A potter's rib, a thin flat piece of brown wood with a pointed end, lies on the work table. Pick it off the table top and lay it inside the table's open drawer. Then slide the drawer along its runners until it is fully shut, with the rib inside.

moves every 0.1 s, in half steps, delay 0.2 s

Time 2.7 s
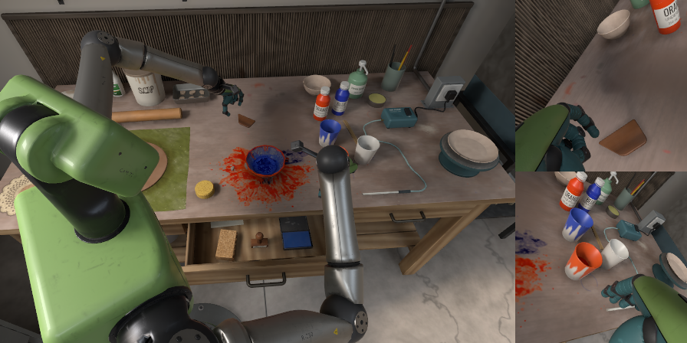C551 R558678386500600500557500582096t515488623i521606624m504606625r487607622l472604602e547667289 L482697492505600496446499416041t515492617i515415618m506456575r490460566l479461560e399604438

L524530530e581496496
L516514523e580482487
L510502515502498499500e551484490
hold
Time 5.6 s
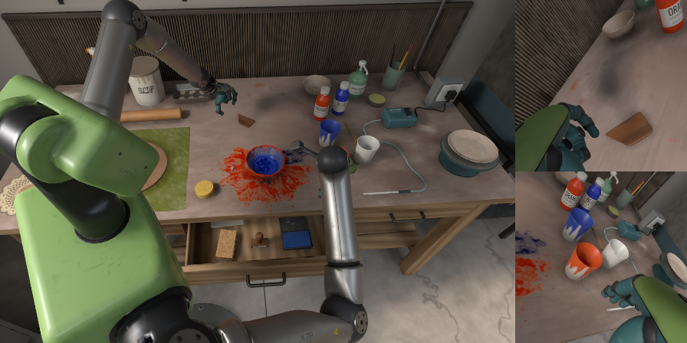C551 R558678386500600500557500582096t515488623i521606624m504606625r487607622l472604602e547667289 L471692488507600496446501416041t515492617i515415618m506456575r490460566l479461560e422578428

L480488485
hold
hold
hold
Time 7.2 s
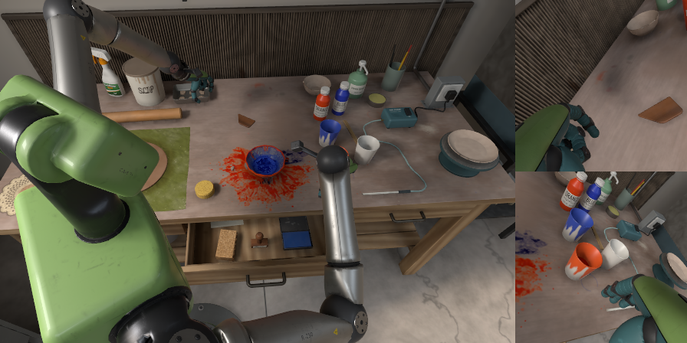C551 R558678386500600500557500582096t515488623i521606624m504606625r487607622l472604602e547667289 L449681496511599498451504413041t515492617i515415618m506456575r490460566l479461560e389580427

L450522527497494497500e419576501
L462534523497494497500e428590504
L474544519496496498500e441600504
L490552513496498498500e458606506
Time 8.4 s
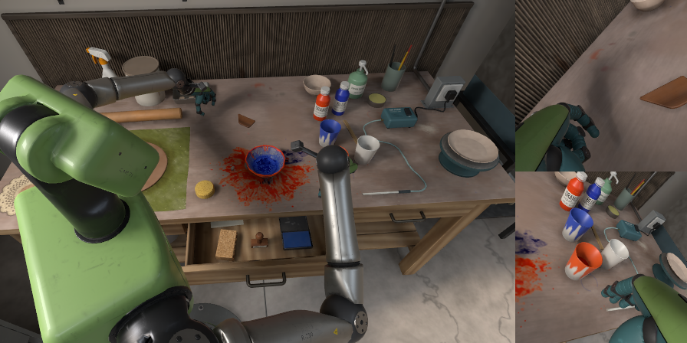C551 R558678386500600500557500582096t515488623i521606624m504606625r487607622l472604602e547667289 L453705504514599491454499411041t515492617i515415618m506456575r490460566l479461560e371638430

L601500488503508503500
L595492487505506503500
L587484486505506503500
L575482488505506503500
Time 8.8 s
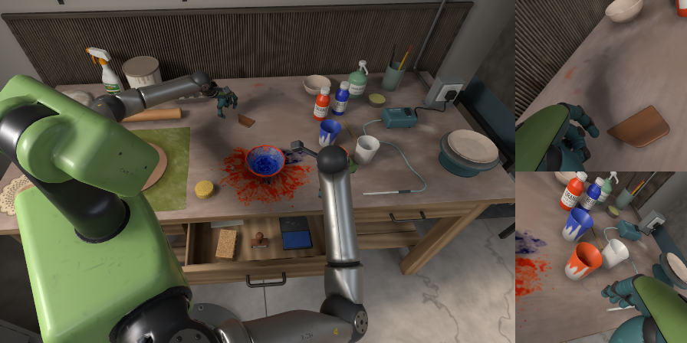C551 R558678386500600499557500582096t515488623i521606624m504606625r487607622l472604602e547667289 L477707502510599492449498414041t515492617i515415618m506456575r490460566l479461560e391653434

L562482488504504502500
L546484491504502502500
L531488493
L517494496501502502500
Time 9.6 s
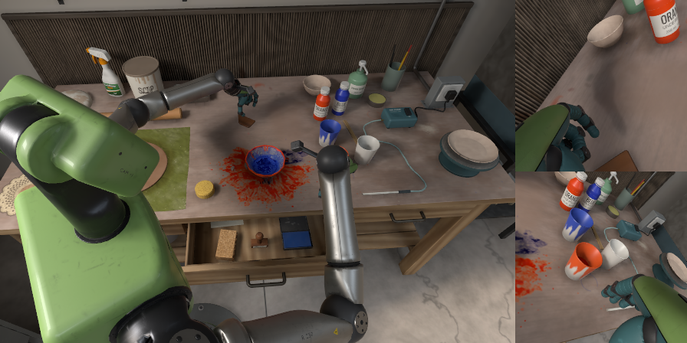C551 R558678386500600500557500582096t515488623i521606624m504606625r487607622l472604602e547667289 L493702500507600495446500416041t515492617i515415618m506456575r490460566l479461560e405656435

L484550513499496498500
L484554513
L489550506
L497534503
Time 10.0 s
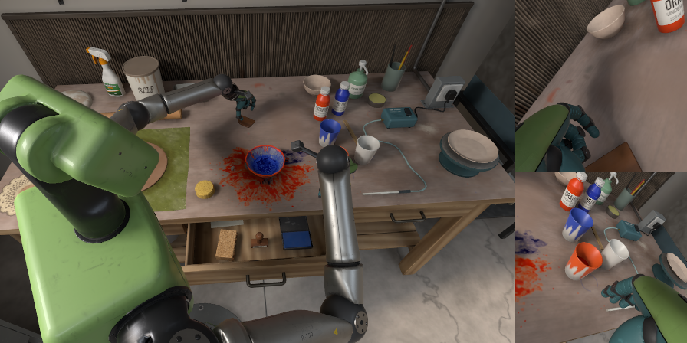C551 R558678386500600500557500582096t515488623i521606624m504606625r487607622l472604602e547667289 L490712502508600495447500415041t515492617i515415618m506456575r490460566l479461560e404659434

L498518501
hold
hold
hold
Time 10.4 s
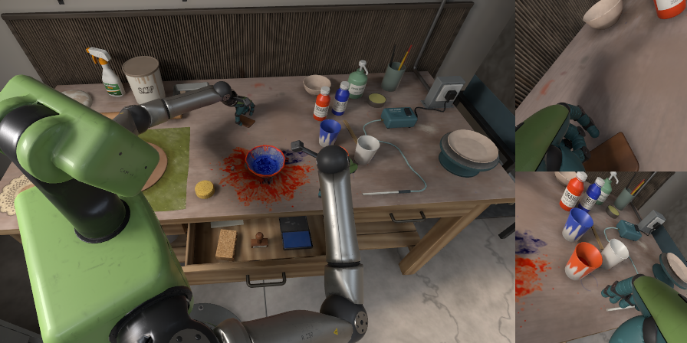C551 R558678386500600500557500582096t515488623i521606624m504606625r487607622l472604602e547667289 L489717502508600495447500415041t515492617i515415618m506456575r490460566l479461560e405661433

L500502500
L500506500
L500510500
L500512500
L500512500
L500512500
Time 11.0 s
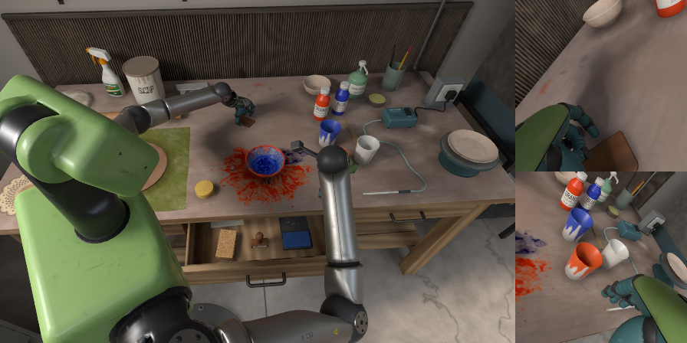C551 R558678386500600500557500582096t515488623i521606624m504606625r487607622l472604602e547667289 L489718502508600495447500415041t515492617i515415618m506456575r490460566l479461560e405661433

L500500500
hold
hold
hold
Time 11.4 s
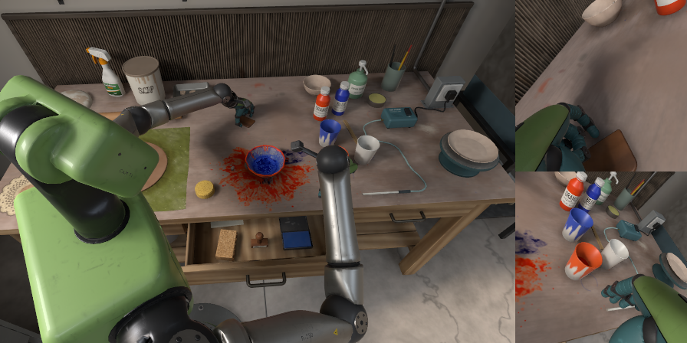C551 R558678386500600500557500582096t515488623i521606624m504606625r487607622l472604602e547667289 L489719502507600495447499415041t515492617i515415618m506456575r490460566l479461560e405661433

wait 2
L500508500t500497496i500504495
L500514500t500495492i500505492
L500518500t500495493i500505493
L500516500t501495494i501504495
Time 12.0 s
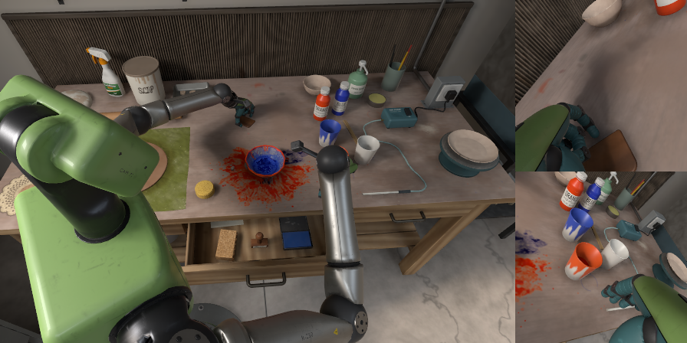C551 R558678386500600500557500582096t515488623i521606624m504606625r487607622l472604602e547667289 L489719502508600495447500415038t515490615i515417615m506456575r490460566l479461560e405662433

L500512500t501495496i501505497
L500510500t501497499i500499500
L500508500t500496500i500504500m500500499r500500499l500500499
L500508500m500500497r500500498l500500498
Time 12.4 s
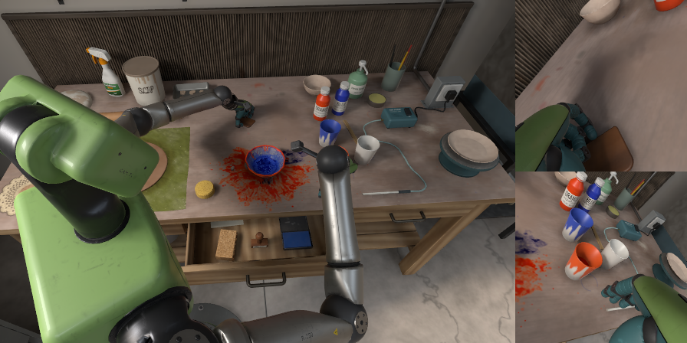C551 R558678386500600500557500582096t515488623i521606624m504606625r487607622l472604602e547667289 L489721502508600495447500415030t516484607i516421608m506456575r490460566l479461560e406663432

Lt500496499i501505499r500500497
Lm500500497l500499498
hold
hold
hold
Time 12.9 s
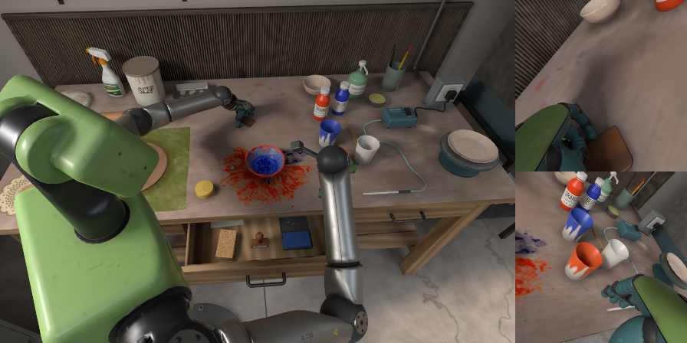C551 R558678386500600500557500582096t515488623i521606624m504606625r487607622l472604602e547667289 L489721502508600495447500415030t516484607i516421608m506456571r490460563l478460557e406663432

L499500498
L499492498
L500480500
L501470502
L501466502i500505499m500500499r500499499
L500468500t500495499i501507498r500499498l501500499
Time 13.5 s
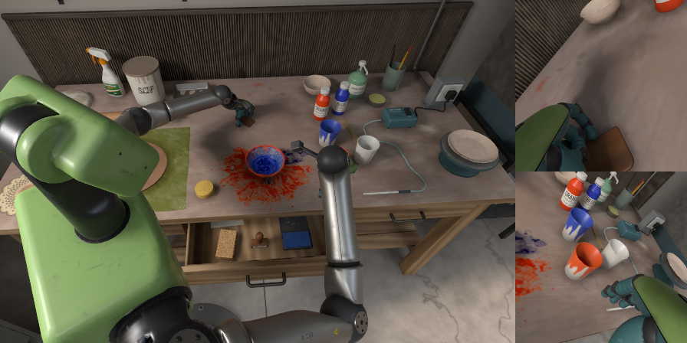C551 R558678386500600500557500582096t515488623i521606624m504606625r487607622l472604602e547667289 L489719502508600495447500415029t516483607i516422608m506456571r490460563l478460557e405661433

L500478500
Lt500493498i501508497m500500499l500500499
hold
Lt500492498i501510497m500500498r499500499l500500499
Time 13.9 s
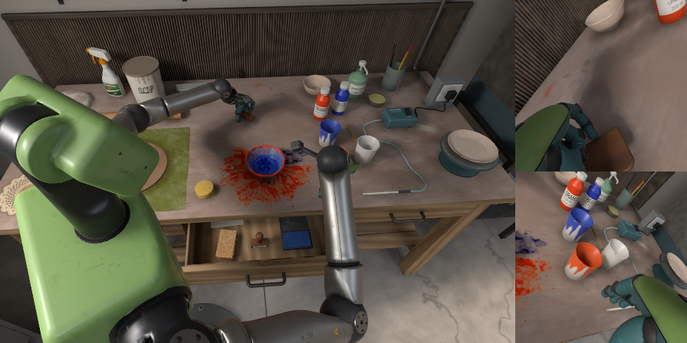C551 R558678386500600500557500582096t515488623i521606624m504606625r487607622l472604602e547667289 L489713502508600495447500415029t516483607i516422608m506456570r490459562l479460556e404660434

R499502496 L502498496
R500514477503496500500 L505488475500502500500t499491498i502511497m500500498r500499498l500500498
R499528454507490499500 L511478450501506502500
R500540433509486498500 L516466425503510500500t500489497i502513496l500499499
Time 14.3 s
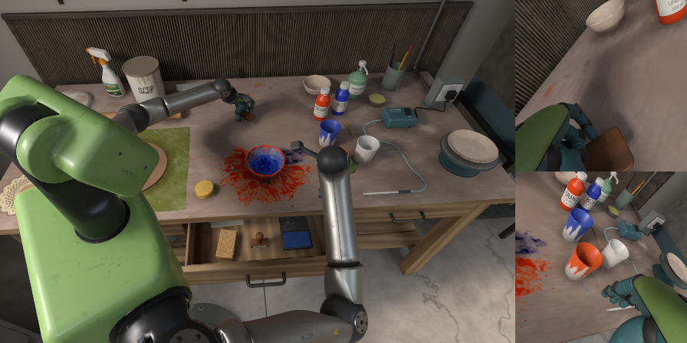C551 R557679385500600500556500583096t515488623i521606624m504606625r487607622l472604602e547668287 L490713501508600495447500415029t517483607i516421608m506456568r490459561l478460555e403660434

R500548420510484497500 L522462410500514500500
R499550416512482498500 L523458407500514500500t500488497i502514496m500499499r500500499l501499499
R499550416512482498500 L524458406500514500500
R499550419510484500500 L523458407501514502500t500486496i502515495m500499498r499500498e491486505
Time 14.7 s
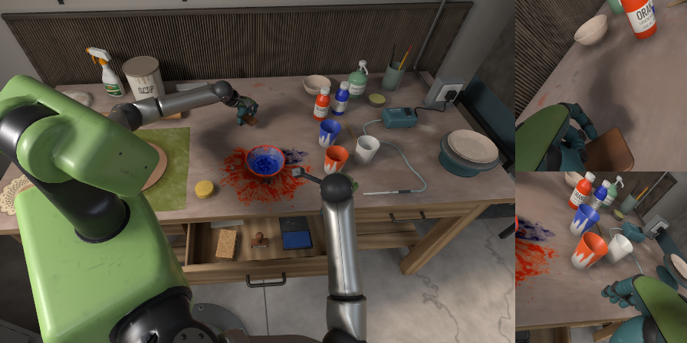C551 R558688371501600507547493588096t515488623i521606624m504606625r487607622l472604602e546676264 L494705485507600496440501420029t516483608i516422608m506456567r490458559l478459554e397658433

R499552419510484500500 L523458407500514503500
R500550418512482498500 L523458407498514501500
R499550416513480497500 L523460404500514500500t500484495i502517494m500500499r500499499l500500499
R497552420513476497500 L523464404500514500500
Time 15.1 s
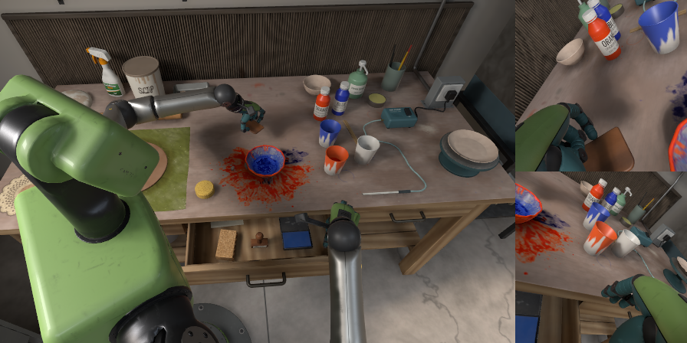C551 R558697356501599514537487592096t515488623i521606624m504606625r487607622l472604602e543679245 L499697467506600496433501425029t516483608i516422608m506455565r490458558l479459553e396656434

R496554426516474497500 L523470401501514502500
R496554431517472499500 L525480400501516502500
R494554435517474499500 L523486399501516502500
R494560438516476497500 L523494399501518502500
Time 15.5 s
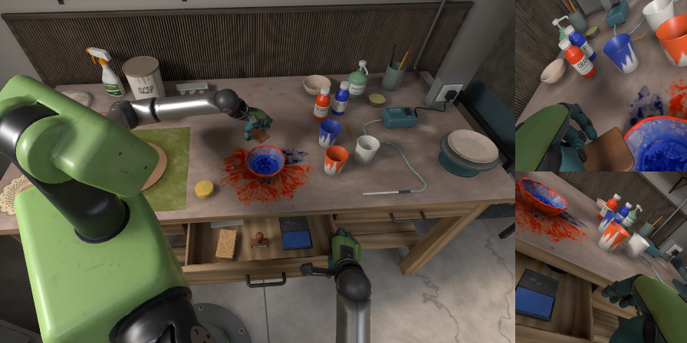C551 R557710337499597526517474595096t515488623i521606624m504606625r487607622l472604602e535671217 L505689444505600497425502434029t516483608i516422608m506455564r490457557l478459552e401658434

R492568439515478496500 L522502397501522502500t500483494m500500499r500499499l500499499
R489576445516476497500 L521512398501522502500e539520491
R482582453517474496500 L521520398501524502500
R476588468517474496500 L520528401501524502500
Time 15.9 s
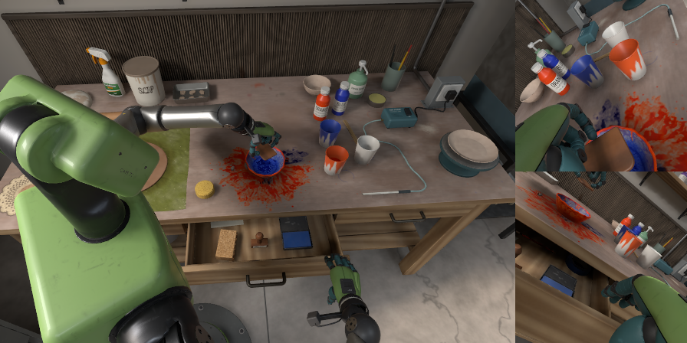C551 R556721325496593535502465594096t515488623i521606624m504606625r487607622l472604602e531667209 L510688425504600497417502444029t516483608i516422608m506455564r490457557l478459552e407662433

R475586479517474496500 L519534402500522500500
R478568492513478497500 L516542405500522500500
R484546500507486497500 L515546408501522502500
R494522502503492497500 L517548409501522502500
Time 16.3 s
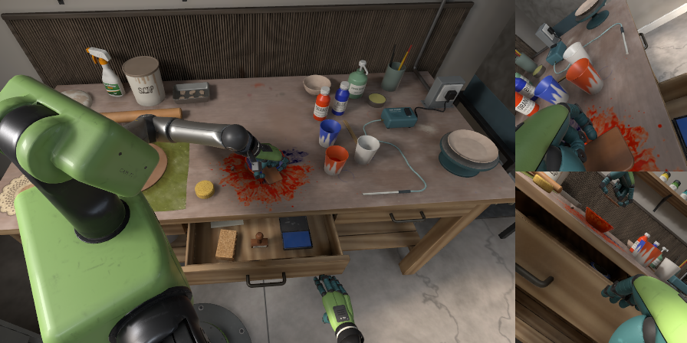C551 R551741317489588547483452586096t515488623i521606624m504606625r487607622l472604602e518683212 L515695400503600498408502460029t516483608i516421608m506455563r490457556l478458551e418670428

R498506501 L517548409501524502500
R500500500500500500500 L515548408501524502500e539530469
L515548411503522500500
L512550426502518499500
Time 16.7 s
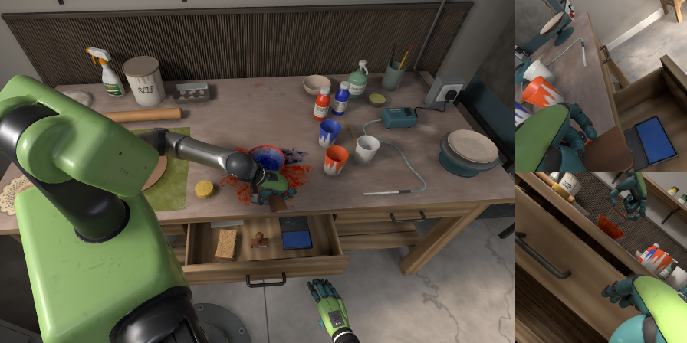C551 R549745318487586548478450584096t515488623i521606624m504606625r487607622l472604602e517685214 L519706381501600499403500477029t516483608i516421608m506455563r490457556l478458551e427678421

L509552444500514500500
L505550468500508500500
L503544485
L501526494
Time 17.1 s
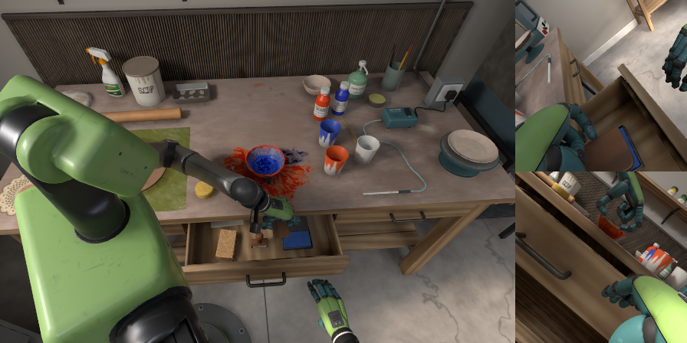C551 R549745318487586549478450584096t515488623i521606624m504606625r487607622l472604602e517685214 L521716367500600500401500488029t516483608i516421608m506455563r490457556l478458551e431683416

hold
L500500500
hold
L498504501
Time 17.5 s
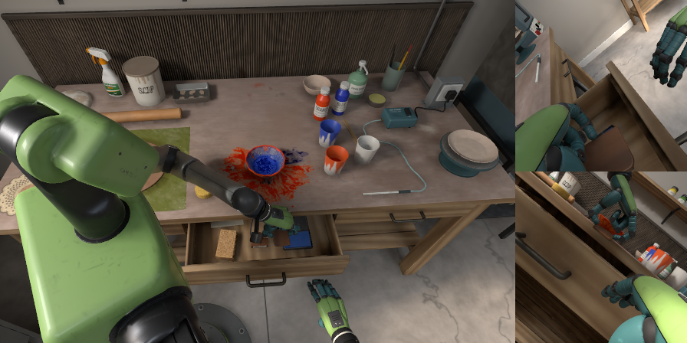C551 R549745318487586549478450584096t515488623i521606624m504606625r487607622l472604602e517685214 L522722365501600500401501490029t516483608i516421608m506455563r490457556l478458551e430685414

L498520501
L497542503
L495562504
L495572504e484512490
L497576500
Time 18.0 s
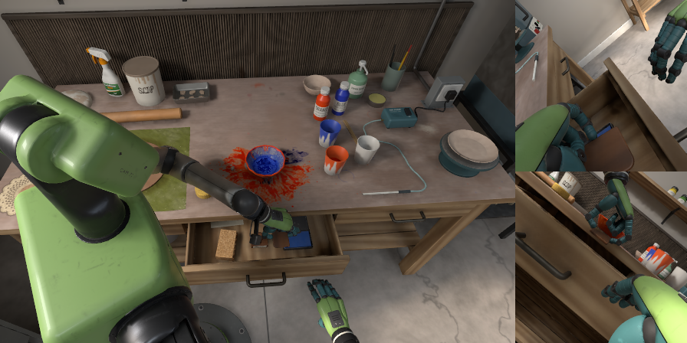C551 R549745318487587549478450584096t515488623i521606624m504606625r487607622l472604602e517685214 L521728365501600500401501490029t516483608i516421608m506455563r490457556l478458551e427688412

L497576497500500500500
L495576491
L496572488
L496558488
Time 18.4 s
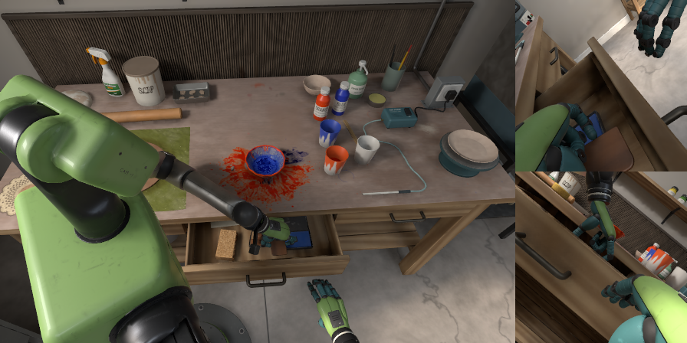C551 R549745318487587549478450584096t515488623i521606624m504606625r487607622l472604602e517685214 L521743365500600500401500490029t516483608i516421608m506455563r490457556l478458551e425690410

L495540494
L497520497
hold
Lt498484494i503518494
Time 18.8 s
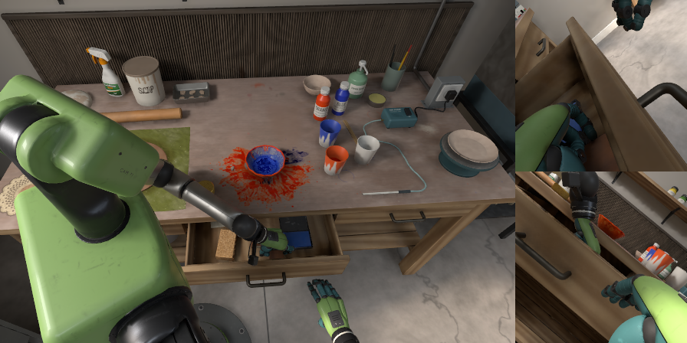C551 R549745318487587548478450584096t515488623i521606624m504606625r487607622l472604602e517685214 L519755363500600500401500490029t516483608i516421608m506455563r490457556l478458551e423694405

hold
hold
L500504500
L500510500
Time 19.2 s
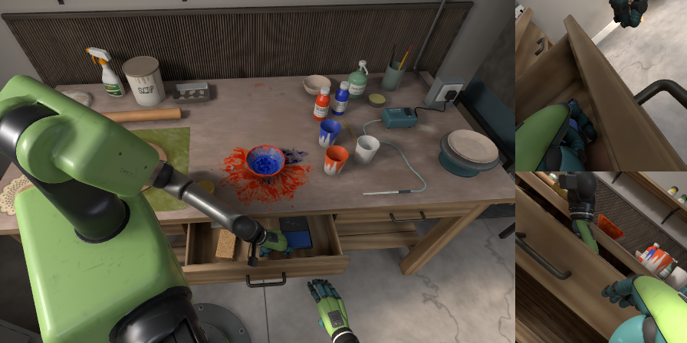C551 R549745318487587548478450584096t515488623i521606624m504606625r487607622l472604602e517685214 L519756363500600500401500490029t515482608i516421608m506455563r490457556l478458551e423694405

L500512500
L500510500
L500510500
L500512500e504498502
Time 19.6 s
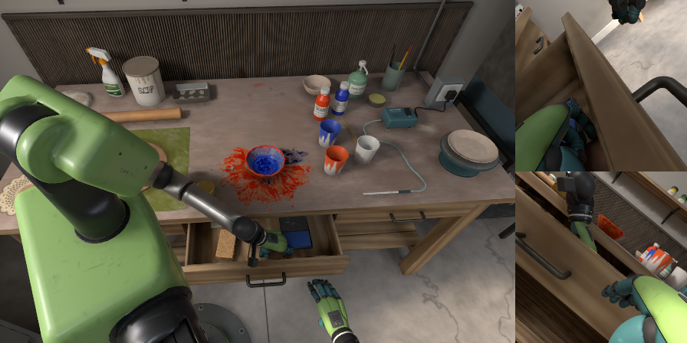C551 R549745318487587548478450584096t515488623i521606624m504606625r487607622l472604602e517685214 L519758363500600500401500490029t514482608i516421608m506455563r490457556l478458551e423695404

L501512502
L500512503
L500500500t502484494
hold
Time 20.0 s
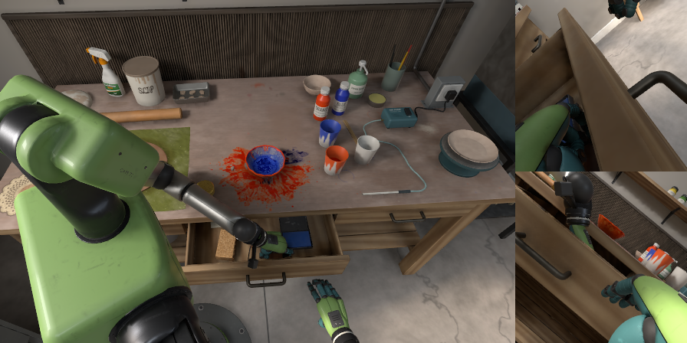C551 R549745318487587548478450584096t515488623i521606624m504606625r487607622l472604602e517685214 L520760363500600500401500490029t514482608i516421608m506455563r490457556l478458551e424695404

L500500500
hold
hold
hold
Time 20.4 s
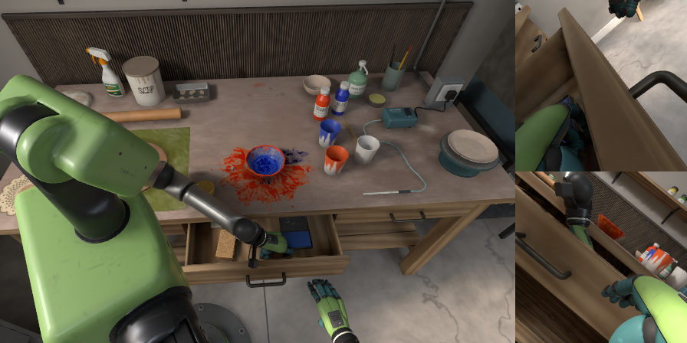C551 R549745318487586549478450584096t515488623i521606624m504606625r487607622l472604602e517685214 L520760363500600500401500490029t516482608i516421609m506455563r490457556l478458551e424695404

Lt500487496i502515495
L498498501t500495499i501506499
L498496501t500501500i500500501
L500494500t500501500i499498502
L502490499t500502501i499497504
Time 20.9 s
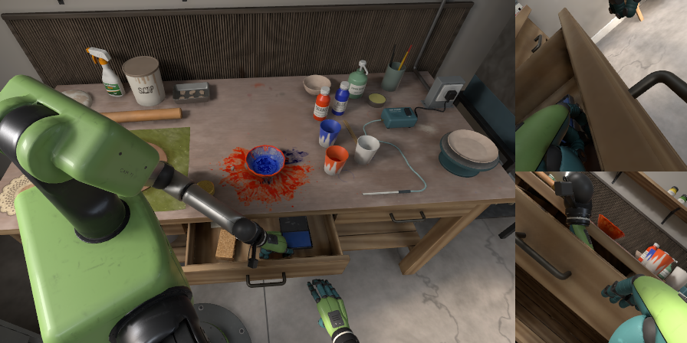C551 R549745318487586549478450584096t515488623i521606624m504606625r487607622l472604602e517685214 L519760364500600500401500490029t516483608i516421609m506455563r490457556l478458551e424695404

L500484500t499505505i499495507m500501502r500501502l500501501
L504468505t499507507i500495507m500501506r500502503l501502503
L506448508t500506506i500498504m500502507r500504504l501502506
L508430509t500503503m500501507r500500504l500501503
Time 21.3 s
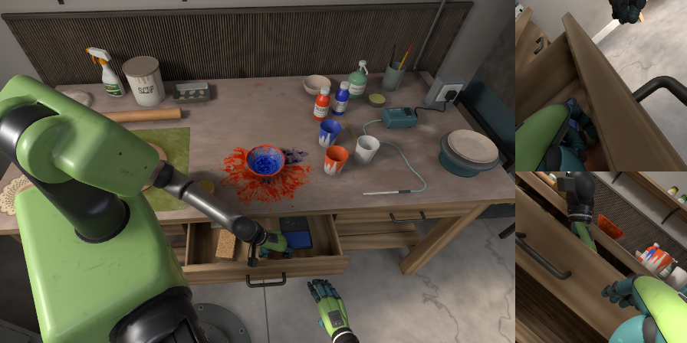C551 R549745318487586549478450584096t515488623i521606624m504606625r487607622l472604602e517685214 L520755364500600500401500489036t515488612i515415616m506456565r490458558l478459552e424694406

L504424512t500501502m500500505r500500504l500500502
L502422509t500501501r500500504l500500502e513474528
L501420504m500499502r500502503
L500414500r500501503
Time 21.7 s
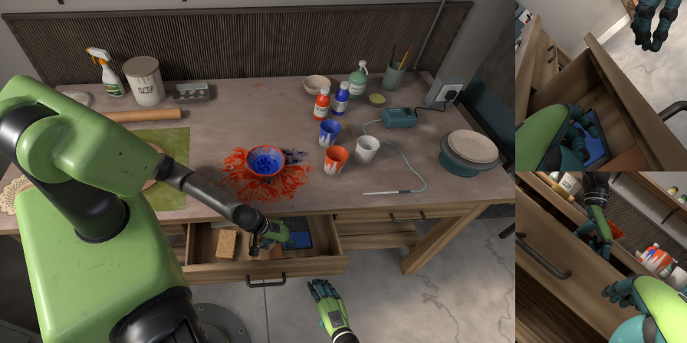C551 R549745318487586549478450584096t515488623i521606624m504606625r487607622l472604602e517685214 L521740366501600500401501489039t515491616i515415617m506457573r490459563l478460556e425689411

L498418501m500500501r500500502l500500502
L500448500
L500482500
Ll501501501
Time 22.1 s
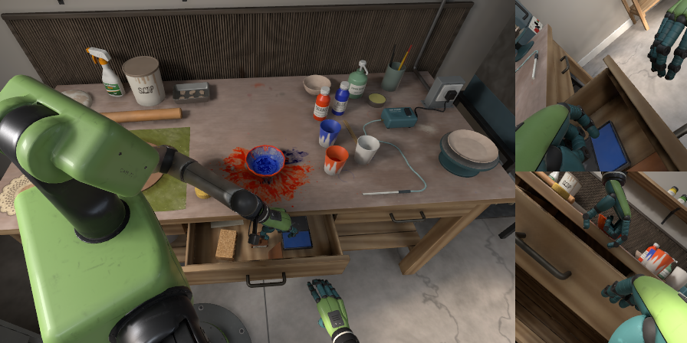C551 R549745318487586549478450584096t515488623i521606624m504606625r487607622l472604602e517685214 L521724366501600500401501489040t515491616i515415617m506456574r490460566l478460559e428685414

hold
R500502503 L500498500
R499512511 L500480500
R499524521 L500458500
R498538530 L500438500
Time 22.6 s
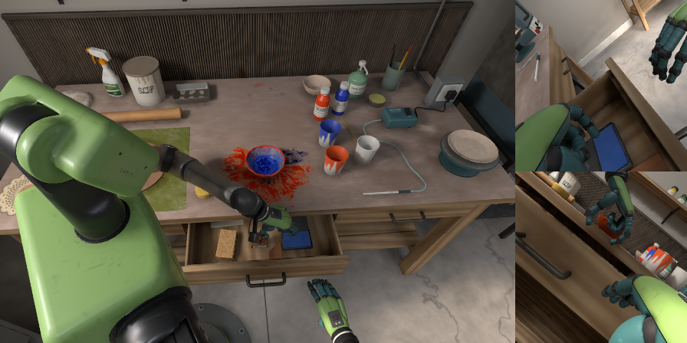C551 R549746319487587548478450584096t515488623i521606624m504606625r487607622l472604602e517686215 L520722366500600500401500489040t515491616i515415617m506457574r490460566l479461560e429685415

R500544531 L501430502501500502500e527476514
R498540523 L500442500e526476513
R499528514 L500460500
R498514517 L500480500
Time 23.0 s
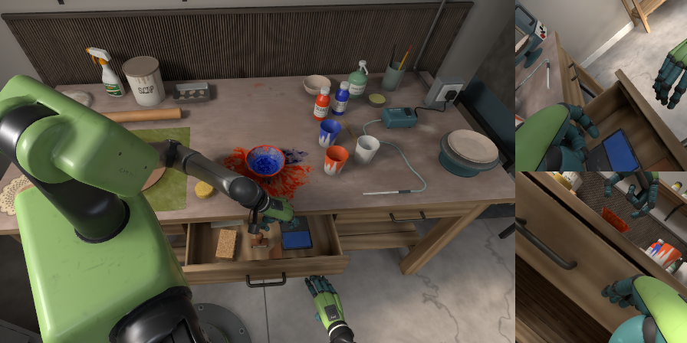C551 R549754324487586549478450584096t515488623i521606624m504606625r487607622l472604602e516690221 L521710366500600500401500490040t515491616i515415617m506457574r490460566l479461560e432682417

R500504526
R500500531
R498500532
R496500542
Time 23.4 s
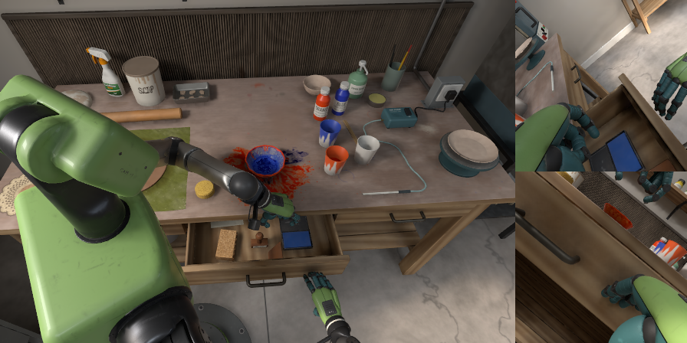C551 R548757329487586549478450584096t515488623i521606624m504606625r488606622l472604602e516693226 L521706366500600500401500490040t515491616i515415617m506457574r490460566l479461560e434680418

R496502555r499504499
R496502565m500502500r499505499
R494500572e519508549
R493500578r499506499
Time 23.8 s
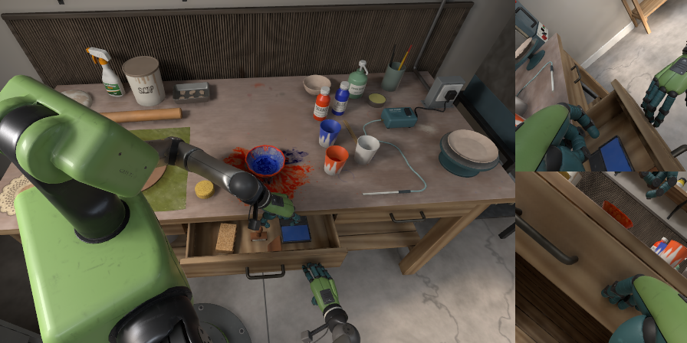C551 R548757337487586549478449583096t515488623i521606624m504605625r488604622l472604602e517695231 L521706366500600500401500490040t515491616i515415617m506457574r490460566l479461560e434680418

R493500578m500502500r499507498
R495500579
R495500579m500502499r499507498
R493498578r499507498
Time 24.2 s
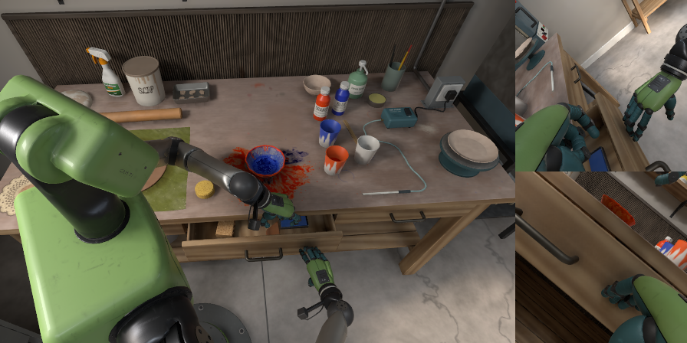C551 R546757355487586549478450584096t515488623i521606624m504606626r488605622l472604602e520698246 L521706366500600500401500490040t515491616i515415617m506457574r490460566l479461560e434680418

R494498575r498508498
R494498569
R495498558
R497498544m500499500r499508497
